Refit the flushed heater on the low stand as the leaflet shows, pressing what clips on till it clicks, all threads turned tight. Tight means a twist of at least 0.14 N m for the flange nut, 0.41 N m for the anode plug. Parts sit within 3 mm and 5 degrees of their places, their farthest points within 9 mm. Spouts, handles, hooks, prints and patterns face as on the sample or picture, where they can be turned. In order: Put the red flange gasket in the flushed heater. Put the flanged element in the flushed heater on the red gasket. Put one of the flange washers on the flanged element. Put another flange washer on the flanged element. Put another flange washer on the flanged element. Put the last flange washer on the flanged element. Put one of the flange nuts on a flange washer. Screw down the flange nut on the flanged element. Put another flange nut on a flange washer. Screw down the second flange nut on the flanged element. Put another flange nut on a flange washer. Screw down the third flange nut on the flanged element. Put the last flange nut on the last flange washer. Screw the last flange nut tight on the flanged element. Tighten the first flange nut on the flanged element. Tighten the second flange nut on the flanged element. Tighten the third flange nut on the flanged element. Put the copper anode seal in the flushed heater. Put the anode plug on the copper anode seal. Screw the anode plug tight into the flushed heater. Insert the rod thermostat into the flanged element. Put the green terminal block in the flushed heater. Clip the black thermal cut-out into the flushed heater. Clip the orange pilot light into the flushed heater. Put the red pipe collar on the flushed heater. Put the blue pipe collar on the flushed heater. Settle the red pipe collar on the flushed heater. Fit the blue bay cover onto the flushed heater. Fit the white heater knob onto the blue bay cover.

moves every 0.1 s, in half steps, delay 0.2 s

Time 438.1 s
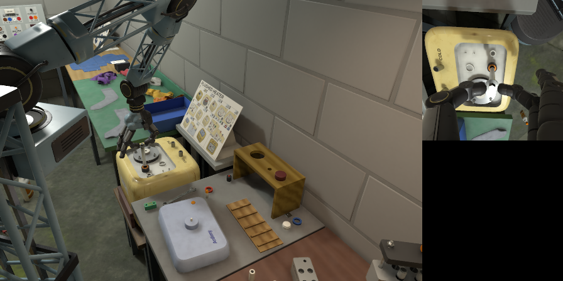C532 R427686543500600501412501452020t500476658i530598675m500519660r470595676e460523496

R496562500
R496562500
R496562500
R496558500
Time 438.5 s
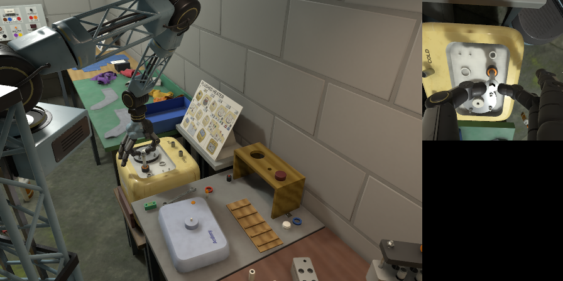C532 R427697543500600501412501452020t500476658i530598675m500519660r470595676e461534499

R498550501e553540455
R497542499e554530452
R497532499t500505497i500499500m500493496e554522449
R496520500t500502499m500498499
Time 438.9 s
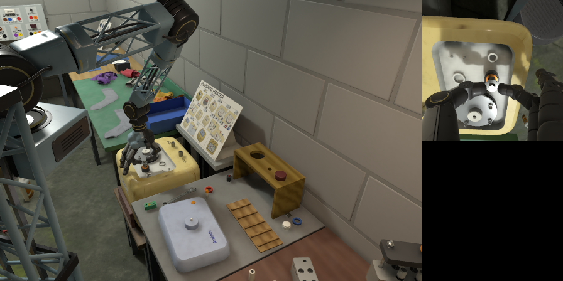C532 R427709543500600501412501452020t500476658i530598675m500519660r470595676e460543502

Rt500499500i500501500m500501500
R494506501i500501500
Rt500498500m500501500
Rt500498500m500502500
